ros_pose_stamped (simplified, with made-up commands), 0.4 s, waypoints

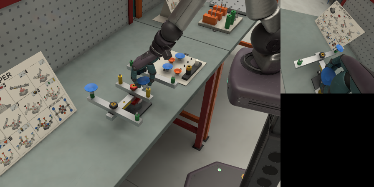R 460 125 204, -9 2 -100, 92 37 -8, 22, tips 16 27 123, 24 66 124, 6 61 124, -10 43 56, -22 41 51. Base. Camera 165 952 909, 27 -71 -65, -94 -35 0
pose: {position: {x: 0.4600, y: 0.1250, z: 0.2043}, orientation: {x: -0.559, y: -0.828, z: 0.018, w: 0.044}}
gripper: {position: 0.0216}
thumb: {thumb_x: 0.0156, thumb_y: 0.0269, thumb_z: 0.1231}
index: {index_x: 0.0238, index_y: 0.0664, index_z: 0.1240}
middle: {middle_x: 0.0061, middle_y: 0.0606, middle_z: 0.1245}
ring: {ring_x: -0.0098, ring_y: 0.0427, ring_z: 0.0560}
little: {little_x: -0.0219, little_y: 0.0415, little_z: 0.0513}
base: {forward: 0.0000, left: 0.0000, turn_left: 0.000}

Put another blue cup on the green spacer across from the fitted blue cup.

pose: {position: {x: 0.4520, y: 0.2255, z: 0.1684}, orientation: {x: -0.385, y: -0.923, z: -0.016, w: -0.007}}
gripper: {position: 0.0067}
thumb: {thumb_x: 0.0171, thumb_y: 0.0450, thumb_z: 0.1185}
index: {index_x: 0.0226, index_y: 0.0578, index_z: 0.1219}
middle: {middle_x: 0.0056, middle_y: 0.0492, middle_z: 0.1200}
ring: {ring_x: -0.0099, ring_y: 0.0429, ring_z: 0.0557}
little: {little_x: -0.0215, little_y: 0.0415, little_z: 0.0513}
base: {forward: 0.0000, left: -0.0001, turn_left: 0.000}
